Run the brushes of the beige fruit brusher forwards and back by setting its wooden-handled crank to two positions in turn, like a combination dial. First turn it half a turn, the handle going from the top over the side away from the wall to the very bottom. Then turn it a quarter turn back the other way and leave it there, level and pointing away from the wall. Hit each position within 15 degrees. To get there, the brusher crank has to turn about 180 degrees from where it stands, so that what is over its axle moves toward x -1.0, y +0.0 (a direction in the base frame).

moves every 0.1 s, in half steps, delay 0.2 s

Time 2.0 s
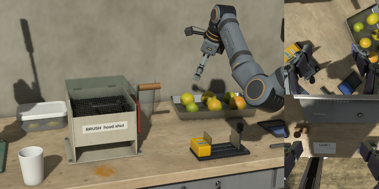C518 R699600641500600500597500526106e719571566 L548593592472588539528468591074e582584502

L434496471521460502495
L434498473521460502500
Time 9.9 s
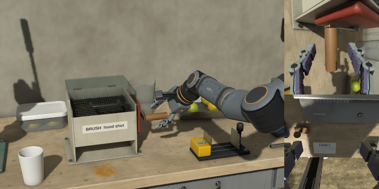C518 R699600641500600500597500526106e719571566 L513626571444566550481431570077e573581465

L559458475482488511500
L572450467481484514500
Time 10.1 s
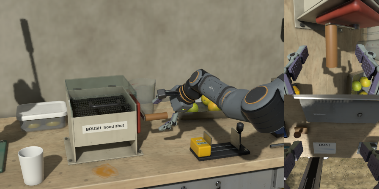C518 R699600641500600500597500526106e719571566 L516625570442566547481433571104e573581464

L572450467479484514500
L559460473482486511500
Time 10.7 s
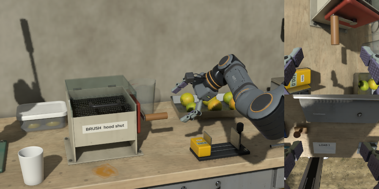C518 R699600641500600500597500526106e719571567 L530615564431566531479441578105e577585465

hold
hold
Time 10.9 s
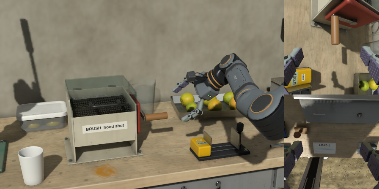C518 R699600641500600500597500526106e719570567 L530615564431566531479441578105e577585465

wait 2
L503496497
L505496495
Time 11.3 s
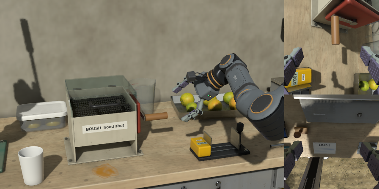C518 R699600641500600500597500526106e719570567 L530615564431566531479441578105e577585465

hold
hold
hold
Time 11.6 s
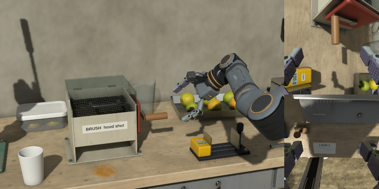C518 R699600641500600500597500526106e719570567 L531615563431566531479441578105e576585465

hold
hold
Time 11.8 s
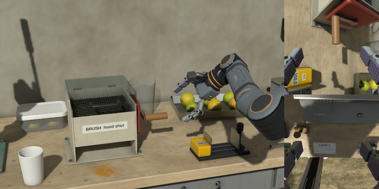C518 R699600641500600500597500526106e719570567 L531615563431566531479441578105e576585465

hold
hold
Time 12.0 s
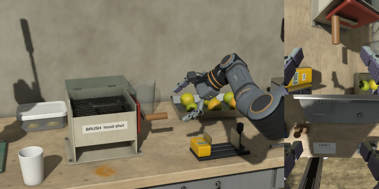C518 R699600641500600500597500526106e719570567 L531615563431566531479441578105e576585465

hold
hold
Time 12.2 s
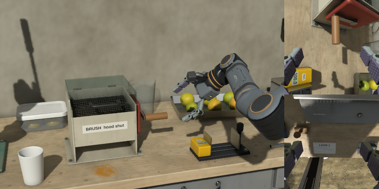C518 R699600641500600500597500526106e719570567 L531615563431566531479441578105e576585465

hold
hold
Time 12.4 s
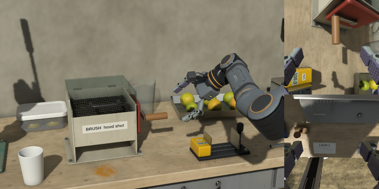C518 R699600641500600500597500526106e719570567 L531615563431566531479441578105e576585465

hold
hold
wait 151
done
